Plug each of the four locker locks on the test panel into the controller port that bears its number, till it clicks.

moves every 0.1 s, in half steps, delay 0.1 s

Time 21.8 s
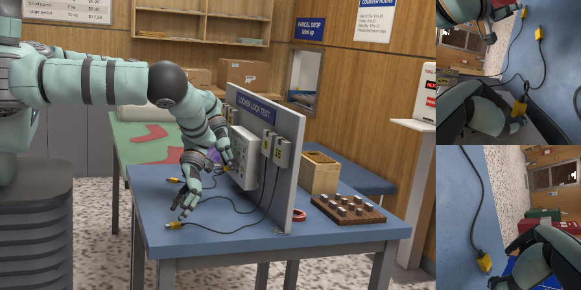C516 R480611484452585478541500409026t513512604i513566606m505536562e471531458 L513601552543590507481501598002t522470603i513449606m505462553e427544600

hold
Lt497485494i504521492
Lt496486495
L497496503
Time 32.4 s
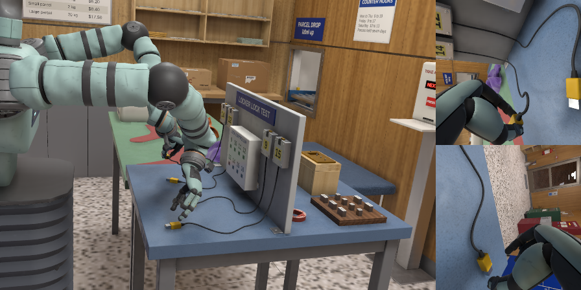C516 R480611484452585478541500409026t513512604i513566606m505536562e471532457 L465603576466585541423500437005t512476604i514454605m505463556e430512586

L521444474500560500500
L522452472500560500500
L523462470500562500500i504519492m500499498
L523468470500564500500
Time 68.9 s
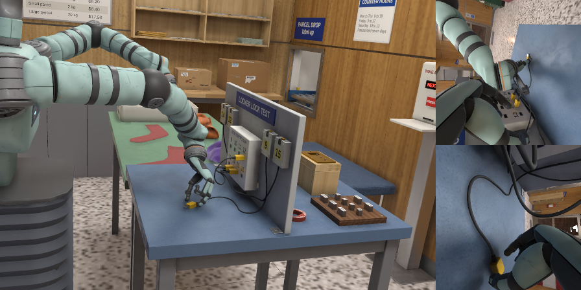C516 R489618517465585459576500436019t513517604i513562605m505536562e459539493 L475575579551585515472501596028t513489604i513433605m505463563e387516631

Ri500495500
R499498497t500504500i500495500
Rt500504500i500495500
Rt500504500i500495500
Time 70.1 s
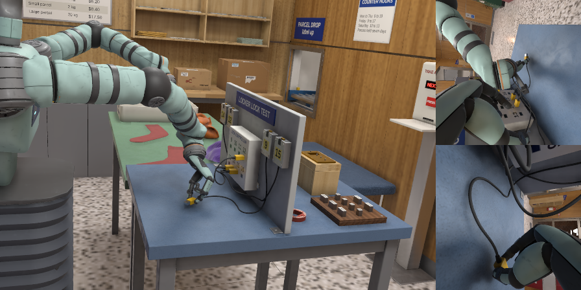C516 R489615518468585458580500440004t513525604i513549605m505536561e459538492 L475575580551585515472501596028t513489604i513433605m505463563e387516631

R494430515500456500500t502519493i501482492m500500497
R494432519500446500500t504517494i496482492 L497496497
R493438523500442500500t506517494m500500497
R493444523500440500500
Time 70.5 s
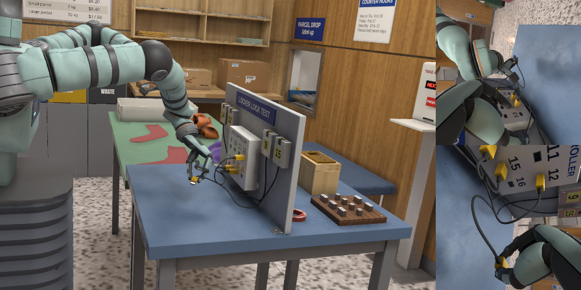C516 R488600522486585449596500472003t511527604i515549605m505536557e460523489 L475575579551585515472501596028t513489604i513433605m505463563e387516631

R493450523500440500500
R495456524500440500500i503482493m500500498
R494462526502440501500e507472468
R493468527501438503500
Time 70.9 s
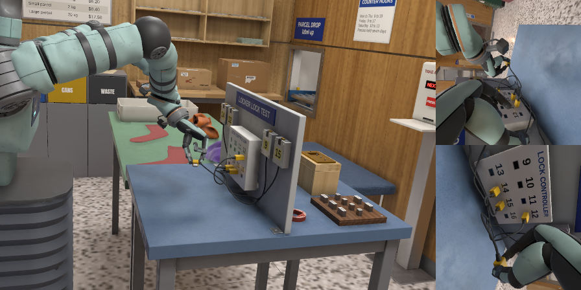C516 R488590528511585448598500519004t515526604i513549605m505536555e459510485 L475575579551585515472501596028t513489604i513433605m505463563e387516631

R496474526500438500500t501518494m500501498
R498478525500438500500
R498484527500436500500
R498488527502436501500
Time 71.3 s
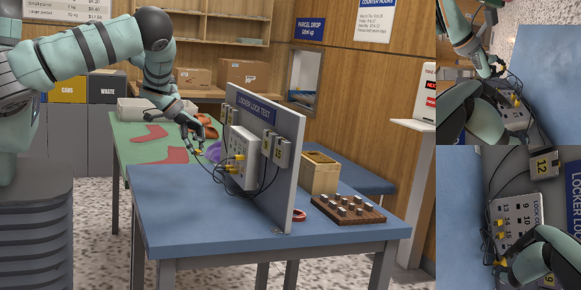C516 R488585535533585458578500563004t515526604i513549606m505537553e460505477 L475575579551585515472501596028t513489604i513433605m505463563e387516631

R499492528502438501500
R503496529502438501500
R505500530502438501500
R509502532502438501500t499518494i503481492
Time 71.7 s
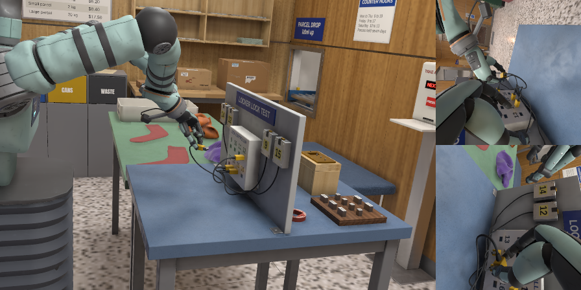C516 R489584543549585479539500592004t515526604i513549606m505538553e464506468 L475575579551585515472501596028t513489604i513433605m505463563e387516631

R512504533502438501500
R518508535499438502500
R528510537499446502500t503517494i498481491e488488534
R533510540501454503500t507516494e463460580
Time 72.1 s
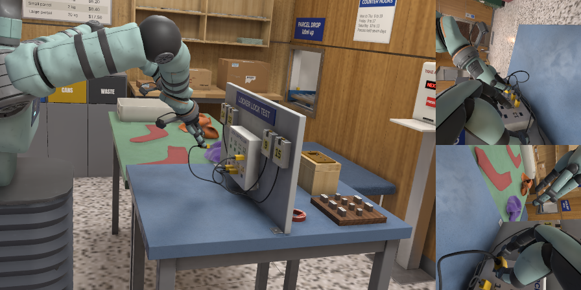C516 R492586551552585503493501600002t509528604i521548606m505537553e466510464 L475575579551585515472500596028t513489604i513433605m505463563e387516631

R540504534504468502500t509516494e441452608
R543494526505484498500
R529492514501492498500t507519493i503483492
R516496504
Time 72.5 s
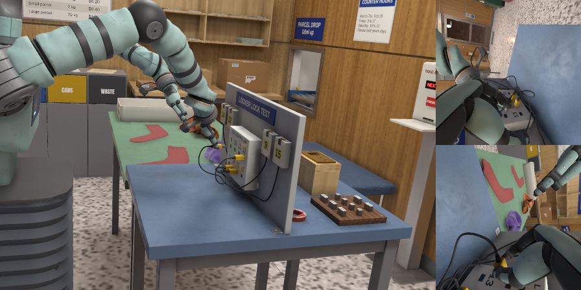C516 R502587559550585515472500596005t515525604i513548605m505537553e456502483 L474575580551585515472501596028t513489604i513433605m505463563e387516631

R507498499
Rt500519494
hold
R496498498
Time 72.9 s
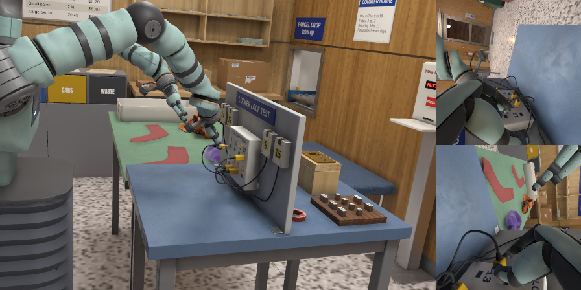C516 R503587559550585515472500596004t517526604i513548605m505537553e454503487 L475575579551585515472500596028t513489604i513433605m505463563e387516631

hold
R497498497500498500500
R499498497498494499500
R501498498496488498500t499518493e497510512
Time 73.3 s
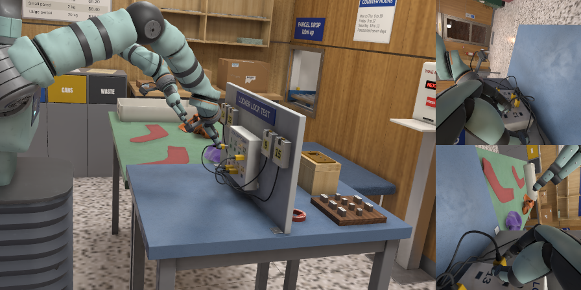C516 R503588560550585515471500596004t516526605i513549605m505537553e454503487 L475575579551585515472501596028t513489604i513433605m505463563e387516631

R501496498494484498500
R503496499494484498500
R500496500494484498500e501512507
R499498497494486498500
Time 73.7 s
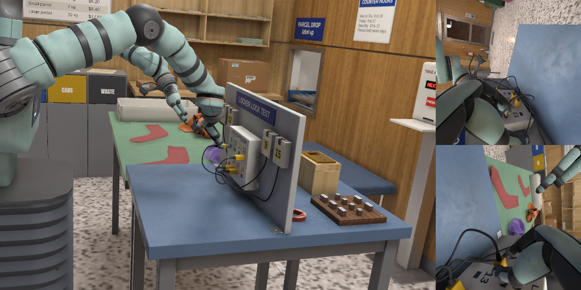C516 R504588560550585517460505591004t515526604i513549605m505537553e453504489 L475575579551585515472501596028t513489604i513433605m505463563e387516631

R502496496499492497500
hold
R499498497500500500500
hold
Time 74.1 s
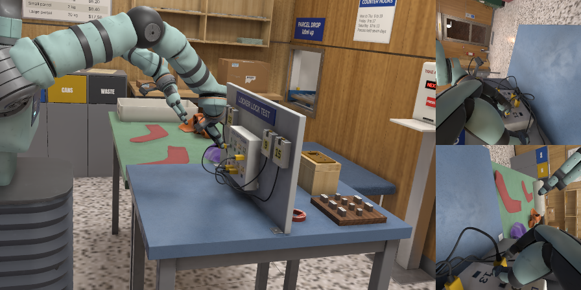C516 R504588560550585519455507589004t515526604i513549605m505537553e454505489 L475575579551585515472501596028t513489604i513433605m505463563e387516631

hold
R497496497501504498500
R495494496501508498500t499518493e505500493
R496494494503510499500
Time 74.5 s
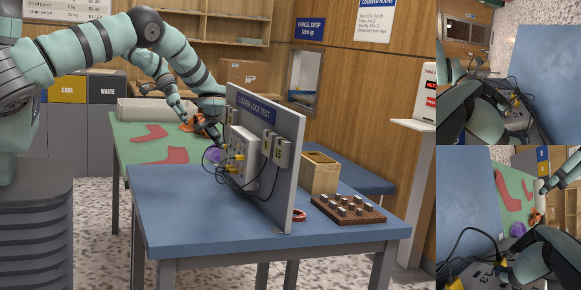C516 R504588560550585517457507590004t515526604i513549605m505537553e454505490 L475575579551585515472501596028t513489604i513433605m505463563e387516631

R497496497503508499500
R501496498
R503498499500502500500
R506498500e504512500
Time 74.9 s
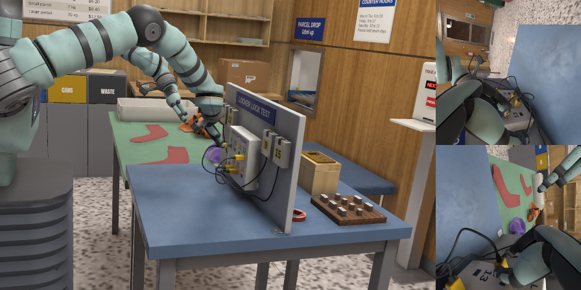C516 R505587560552584516461507592004t513526604i513549605m505537553e454504488 L475575579551585515472501596028t513489604i513433605m505463563e387516631

R508496501e507514499
R509496499
R510498497
hold
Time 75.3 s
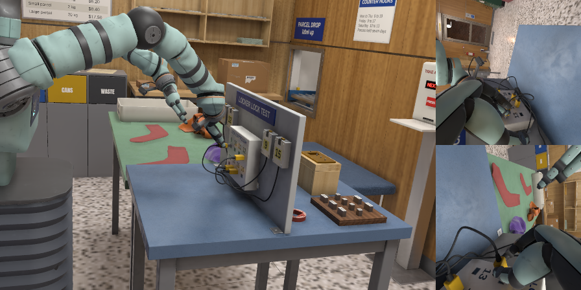C516 R505587561551584516461507592004t514526604i514548605m505537553e455506488 L474575579551585515472501596028t513489604i513433605m505463563e387516631

R509498499
hold
hold
hold
R503498497503508499500
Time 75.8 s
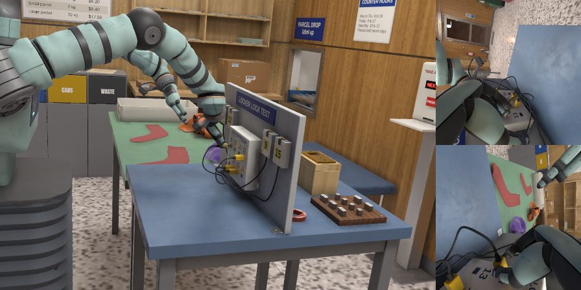C516 R506587561551584516461507592004t514526604i514548605m505537553e455506488 L474575579551585515472501596028t513489604i513433605m505463563e387516631

R499498497504516500500
R496498498506518500500
R493498497506514500500
R493496495504510502500
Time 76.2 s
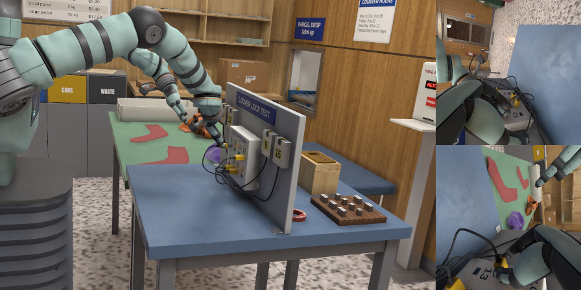C516 R505588561552584513470504595004t513526604i514548605m505537553e456505486 L475575579551585515472501596028t513489604i513433605m505463563e387516631

R493496495502506501500
hold
hold
hold
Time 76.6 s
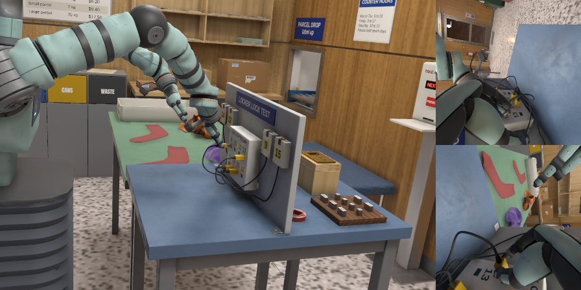C516 R504587560553584512475502597004t512526604i514548605m505537553e456504485 L475575579551585515472501596028t513489604i513433605m505463563e387516631

hold
R500500496505504504500
R500500494510506508500
R500498494508504506500t504518494
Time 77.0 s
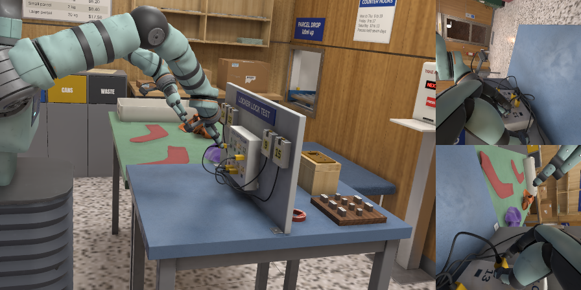C516 R504588560551585513476499597004t512526604i514548605m505537553e457505484 L475575580551585515472501596028t513489604i513433605m505463563e387516631

R502498496
R503496499
R502496501
R504496500
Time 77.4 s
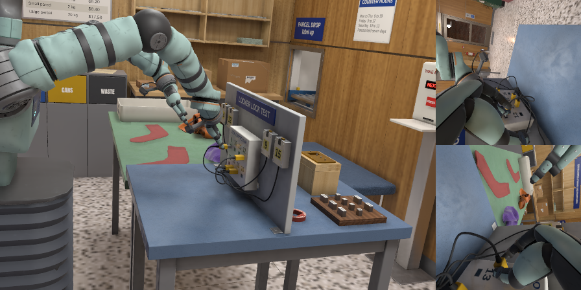C516 R505588560550585515477497597005t513525604i514548605m505537553e459506482 L475575579551585515472501596028t513489604i513433605m505463563e387516631

R507496499
R508498497
R510500497t500519494i503483493
hold
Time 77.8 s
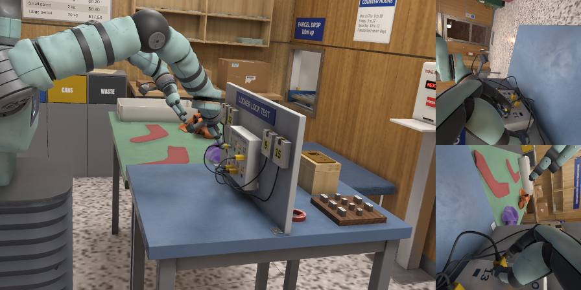C516 R506588561550586515477496597004t516526604i514548605m505537553e458507483 L474575579551585515472501596028t513489604i513433605m505463563e387516631

R509498495
Rt497517494i501481492
R506498496
R504498495500498500500
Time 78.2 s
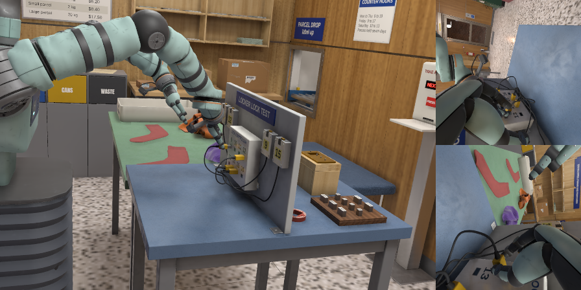C516 R506588561550586515477496597004t517527604i516550606m505537553e458507483 L474575579551585515472501596028t513489604i513433605m505463563e387516631

R500498496498492499500
R494498493497488497500
R492498493495488496500
R491498496496490498500
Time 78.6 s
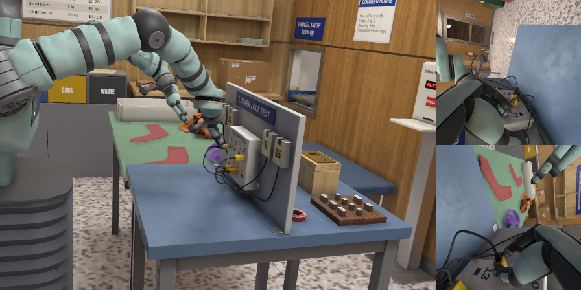C516 R506588560550585516471499596004t513527604i517549606m505537553e458507483 L475575579551585515472501596028t513489604i513433605m505463563e387516631

R490496498498492499500t502517494i500481491
hold
Rt506517494
hold
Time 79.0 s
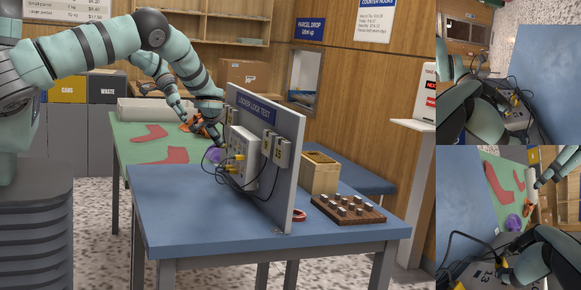C516 R505588560550585517467500594003t510527604i517549606m505537553e458506484 L475575580551585515472501596028t513489604i513433605m505463563e387516631

hold
hold
R497496497t506518494
R497496497501502498500t507515495i500483493
